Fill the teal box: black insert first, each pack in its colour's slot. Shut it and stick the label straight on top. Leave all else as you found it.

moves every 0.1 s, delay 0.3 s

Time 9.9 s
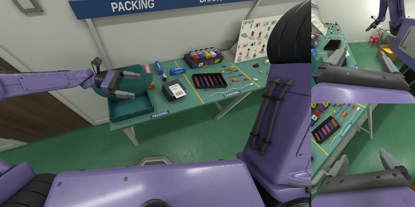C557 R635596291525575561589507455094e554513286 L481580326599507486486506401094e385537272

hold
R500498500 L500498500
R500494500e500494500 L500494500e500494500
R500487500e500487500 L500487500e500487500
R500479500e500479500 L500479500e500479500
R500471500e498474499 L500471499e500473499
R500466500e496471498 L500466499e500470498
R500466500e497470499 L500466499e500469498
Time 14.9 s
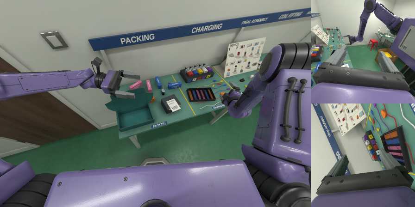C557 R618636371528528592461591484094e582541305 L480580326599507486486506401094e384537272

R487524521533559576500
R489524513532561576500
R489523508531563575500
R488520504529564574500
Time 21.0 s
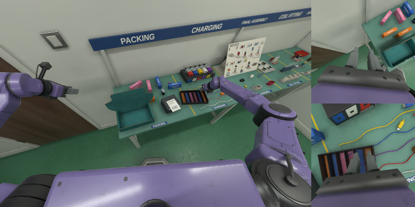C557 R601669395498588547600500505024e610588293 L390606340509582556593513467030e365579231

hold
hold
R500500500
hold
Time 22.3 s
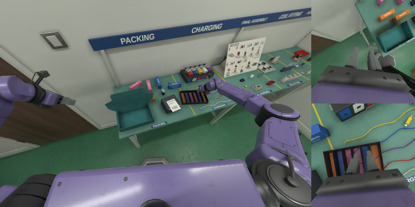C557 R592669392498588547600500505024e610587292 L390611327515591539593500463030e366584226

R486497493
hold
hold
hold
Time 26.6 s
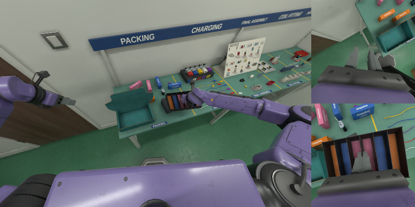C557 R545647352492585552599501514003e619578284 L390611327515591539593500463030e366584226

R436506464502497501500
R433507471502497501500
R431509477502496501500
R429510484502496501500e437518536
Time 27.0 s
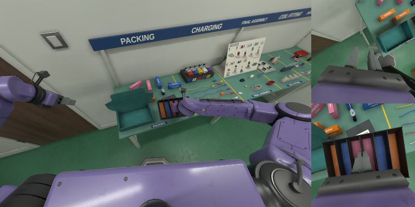C557 R531648340492585553599500515003e614580290 L390611327515591539593500463030e366584226

R428511490503495501500
R427511496503495501500
R427512501504495501500
R427512506503495501500
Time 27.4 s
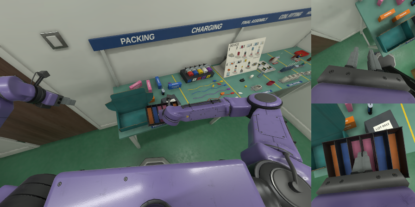C557 R507651332489583554598500519003e592586305 L390611327515591539593500463030e366584226

R428512510504495502500
R431512512503495502500
R436512512503495501500
R447510511503495501500
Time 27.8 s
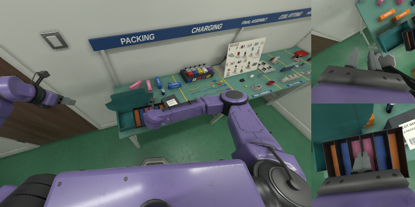C557 R485655333486581556597500524003e571591311 L390611327515591539593500463030e367584226

R460507509
R475504506
hold
hold
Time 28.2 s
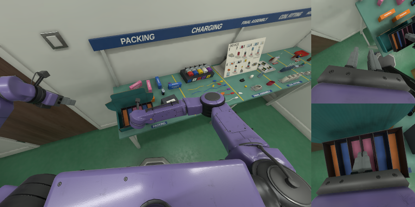C557 R466659336483579558596500529003e556594310 L390611327515591539593500463030e367584226

hold
hold
hold
R501506502
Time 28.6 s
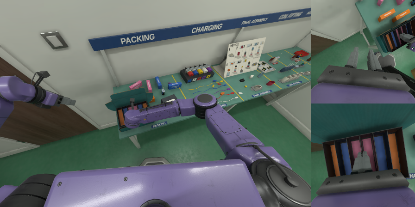C557 R462659337481579559595500530003e553595310 L390611327515591539593500463030e367584226

R501513503
R501519503
R501521502
R501521500
R501521499499500500500
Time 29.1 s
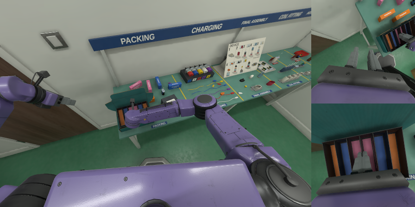C557 R462661338481579559595500530003e553596310 L390611327515591539593500463030e367584226

R500521499497500499500
R500522500494500498500
R500521502492500497500
R499521502491500497500
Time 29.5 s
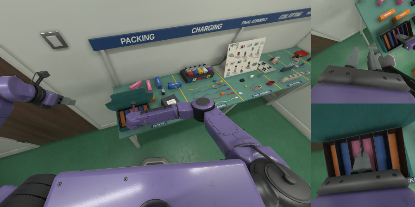C557 R462668338481579558595500530003e552599308 L390611327515591539593500463030e367584226

R500521501490500497500
R500520501491500498500
R500517501493500498500
R500513500
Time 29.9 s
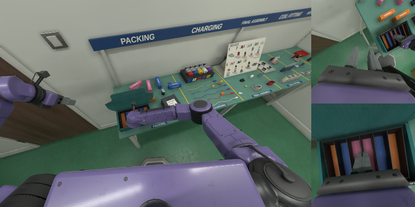C557 R462675338484584552595500530003e551602307 L390611327515591539593500463030e367584226

R500508500
hold
hold
hold
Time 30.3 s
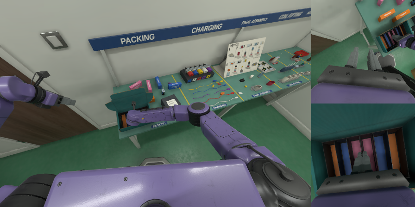C557 R462680339486588546595500530003e548604305 L390611327515591539593500463030e367584226

R500501500500500500517
hold
hold
hold
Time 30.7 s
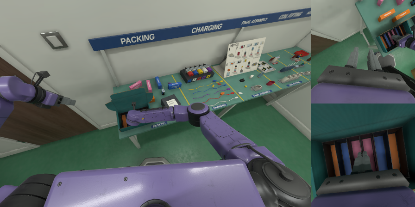C557 R462680339486588545595500530005e548605305 L390611327515591539593500463030e367584226

R500498500
R500489500
R501478500e507493505
R501464497e509485509
R503456492
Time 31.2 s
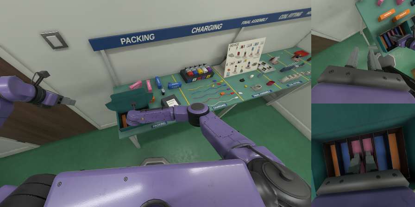C557 R462680339486588545595500530020e548604305 L390611327515591539593500463030e367584226

R507455479
R512460465
R515468453
R517475449
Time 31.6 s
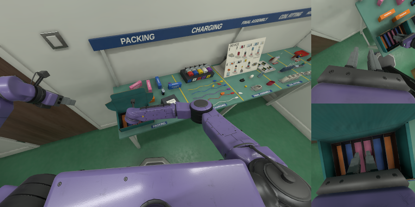C557 R462668337486588545595500530020e551599308 L390611327515591539593500463030e367584226

R515482455
R512487465
R507493478
hold
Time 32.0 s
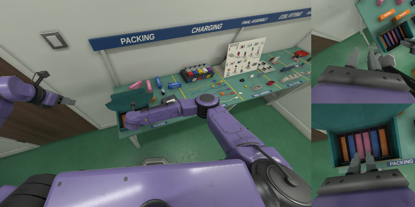C557 R467659323485588546595500530020e556594311 L390611327515591539593500463030e366584226

hold
hold
hold
B501500501
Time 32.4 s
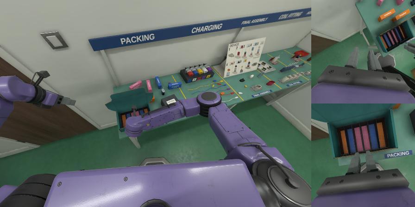C557 R468658318486588545595500530020e556593311 L390611327515591539593500463030e367584226

B507500510
B518500528
L499501501 B531501547
B540502560
R498502503 L497503503 B543502563
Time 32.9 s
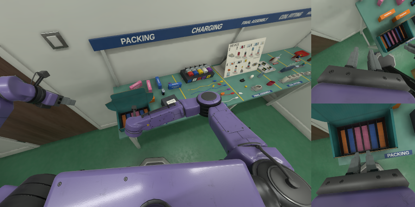C557 R468657318486588546595500530020e554593314 L390611328515591540593501463030e366584227

L498501501 B539502558
B530501545
B517501526
L502497496
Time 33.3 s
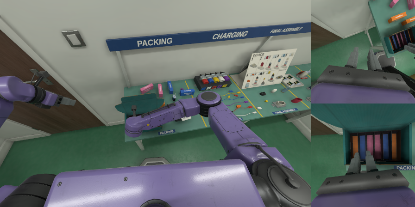C557 R468658317486588545595500530020e554592313 L390611327515591539593500463030e367584224

L503498498
R502499499
hold
hold
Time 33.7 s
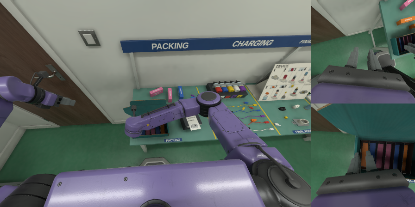C557 R468658317486588545595500530020e557593310 L390611327516591539593500463030e367584225

R500500501
hold
hold
R506489499500497500500
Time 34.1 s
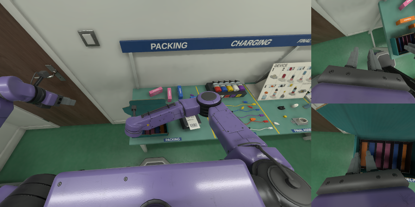C557 R468658317486588545595500530020e556593311 L390611327515591539593500463030e367584226

R511478499500493500500
R519462498500487500500
R527451498500483499532
R533443499499480499500
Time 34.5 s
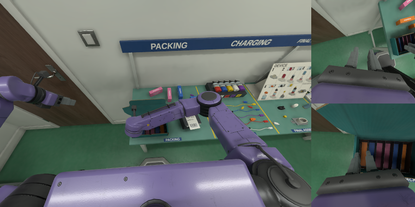C557 R469656317485588545595500531020e558591312 L390611327515591540593500463030e366584226

R538439501499479499500
R541438506499477499500
R543440510500477499500
R546444517500476499500
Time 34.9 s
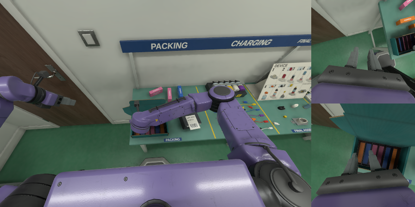C557 R475644317479588542590500544050e568584313 L390611327515591539593500463030e367584226

R549449522500476499500
R551457531499477499500e563485467
R552465537499478499500e555491466
R549476542499481499500
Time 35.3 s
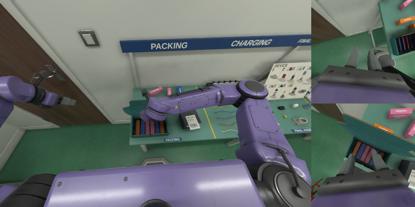C557 R490624320470589535575499567052e592573307 L390611327515591539593500463030e367584226

R544486544500484499500
R538494543500487500500
R534501541500489500500
R535510543500488500500
